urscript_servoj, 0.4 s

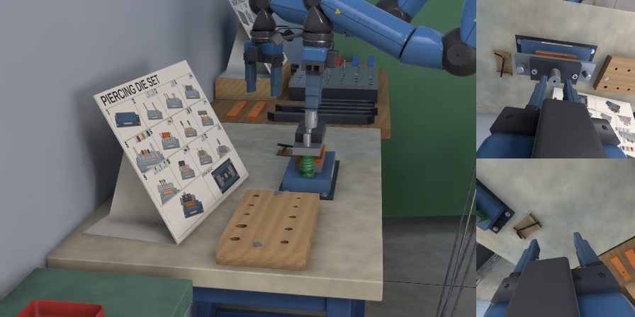R joints 3 28 75 0 -103 -54, 600 -241 157, 0 0 -100, 78 -62 0, 70. L joints -25 16 98 -1 -112 -166, 486 27 183, 4 0 -100, 20 98 1, 34. Torso joints 835. Base. Camera 575 1604 513, 5 -96 -28, -100 -5 -1
servoj([0.0494, 0.4880, 1.3053, 0.0038, -1.7930, -0.9487]) # right
rq_move(65) # right
servoj([-0.4426, 0.2742, 1.7173, -0.0173, -1.9517, -2.9031]) # left
rq_move(161) # left
set_torso([0.835])
set_base([0.000, 0.000, 0.0000])

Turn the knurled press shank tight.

servoj([0.0487, 0.4862, 1.3099, 0.0034, -1.7950, -0.9480]) # right
servoj([-0.3981, 0.1317, 1.8729, -0.0132, -1.9815, -2.7653]) # left
rq_move(94) # left
set_base([0.000, 0.000, -0.0003])
